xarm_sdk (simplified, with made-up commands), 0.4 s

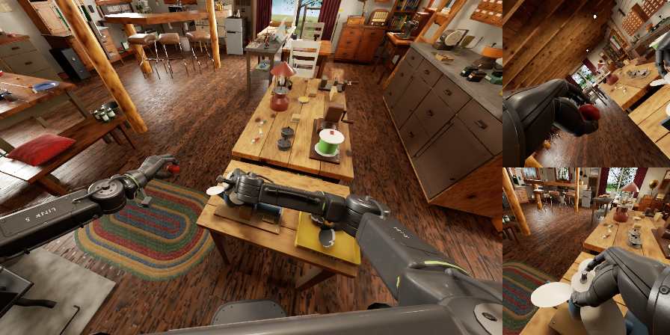R 533 44 196, 18 54 -82, 95 -32 0, 27, tips 14 12 104, 13 64 105, 5 38 53, -9 36 47, -18 35 42. L 556 233 272, 54 -29 -79, -70 37 -62, 25, tips 13 -20 104, 19 -57 105, 5 -57 105, -8 -36 47, -18 -35 43. Base. Camera 141 -13 715, 67 -5 -74, -8 -100 0
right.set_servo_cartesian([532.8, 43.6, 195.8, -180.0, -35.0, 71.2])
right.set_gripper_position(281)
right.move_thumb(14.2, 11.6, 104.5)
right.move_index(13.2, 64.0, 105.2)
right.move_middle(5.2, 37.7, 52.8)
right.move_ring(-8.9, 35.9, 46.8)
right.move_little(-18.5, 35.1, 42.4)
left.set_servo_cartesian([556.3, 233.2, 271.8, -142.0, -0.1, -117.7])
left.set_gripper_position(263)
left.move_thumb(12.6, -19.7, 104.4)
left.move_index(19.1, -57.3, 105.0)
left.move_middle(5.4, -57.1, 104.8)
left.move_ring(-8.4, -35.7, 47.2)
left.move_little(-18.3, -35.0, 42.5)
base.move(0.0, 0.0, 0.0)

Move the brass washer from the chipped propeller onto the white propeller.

right.set_servo_cartesian([532.7, 42.1, 227.5, -179.9, -35.1, 70.9])
right.set_gripper_position(446)
right.move_thumb(13.2, 1.3, 104.5)
right.move_index(13.2, 76.3, 105.2)
right.move_middle(5.2, 37.2, 59.0)
right.move_ring(-8.9, 34.7, 51.3)
right.move_little(-18.0, 33.6, 46.5)
left.set_gripper_position(105)
left.move_thumb(14.3, -37.2, 99.5)
left.move_index(18.1, -48.0, 102.6)
left.move_middle(4.9, -50.5, 102.4)
left.move_ring(-8.6, -35.0, 47.2)
left.move_little(-18.0, -35.0, 42.4)
